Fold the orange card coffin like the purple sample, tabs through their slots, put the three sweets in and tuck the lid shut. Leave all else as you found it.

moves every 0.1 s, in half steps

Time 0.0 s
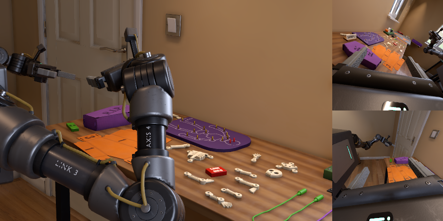C516 R469553521452514587581468550110e498594421 L411587659591509459463476411110e308608646

hold
E490501
E465504
E431508
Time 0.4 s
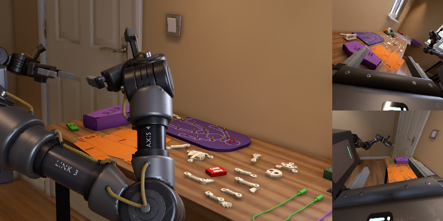C516 R469553521452514587581468550110e498594421 L411587659591509459463476411110e308608646

E399511
E379513
E379513
E397511
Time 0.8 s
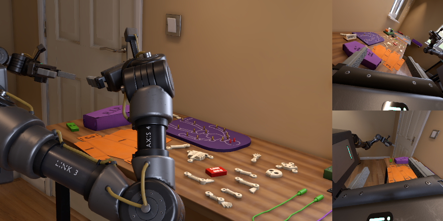C516 R469553521452514587581468550110e498594421 L411587659591509459463476411110e308608646

E431508
hold
hold
hold
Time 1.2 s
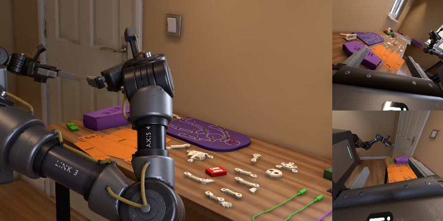C516 R469553521452514587581468550110e498594421 L411587659591509459463476411110e308608646

hold
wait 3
R500496500 L500496500
R500488500e500488500 L500486500e500488500
R500476500e500476500 L500474500e500474500
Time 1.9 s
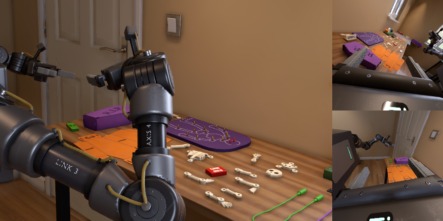C516 R469552521452514587581468550110e498594421 L411585659591509459463476411110e308608646

R500464500e498462499 L500464500e500462500
R498454499e500454500 L498456499e500456500
R500444500e503448503 L500446500e499450502
R500446500e503448503 L500446500e499450502
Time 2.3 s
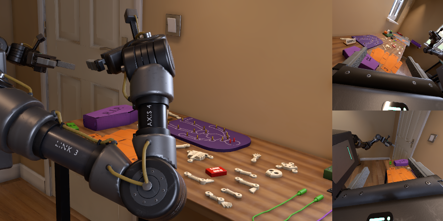C516 R469542521452514587581468550110e498585421 L411575659591509459463476411110e308599646

R500450500e501452503 L501448498e501452503
R500452500e500454500 L501452498e500454500
R501452498e500454500 L500452500e500454500
R501456498e499456497 L500458500e500456500
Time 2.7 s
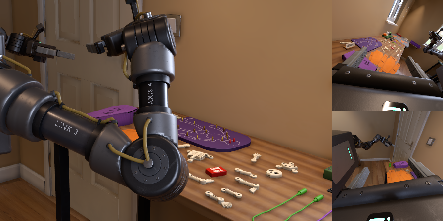C516 R469533521452514587581468550110e499575422 L411566659591509459463476411110e308590647

R500456500e500456500 L500454500e500456500
R500458500e500458500 L500458500e500458500
R500458500e500458500 L500458500e500458500
R500456500e500456500 L500458500e500458500
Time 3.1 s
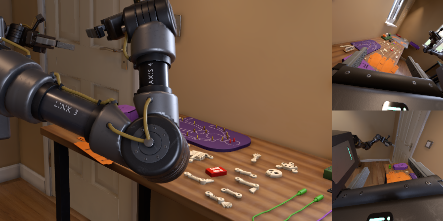C516 R469524521452514587581468550110e499567421 L411557659591509459463476411110e308581647

R500458500e500458500 L500458500e500458500
R500460500e498460499 L500458500e500458500
R500458500e498458499 L500458500e500458500
R498456499e500456500 L500456500e500456500
